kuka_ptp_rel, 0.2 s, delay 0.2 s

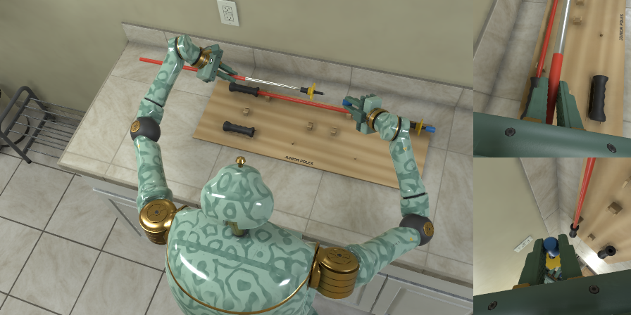R joints 62 38 -35 93 -116 66 75, 636 -151 197, 55 73 -41, -54 -6 -84, 18. L joints 92 38 -60 54 -105 104 -111, 648 247 201, 19 -66 -72, -97 -1 -25, 12. Torso joints 318. Base. Camera -293 -273 1523, 42 26 -87, 33 -94 -13

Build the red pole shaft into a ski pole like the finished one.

R: PTP_REL {A1 0.81, A2 -1.80, A3 -1.08, A4 -0.57, A5 -1.75, A6 -0.37, A7 1.56}
R: GRIP(0.0)
L: GRIP(0.0)
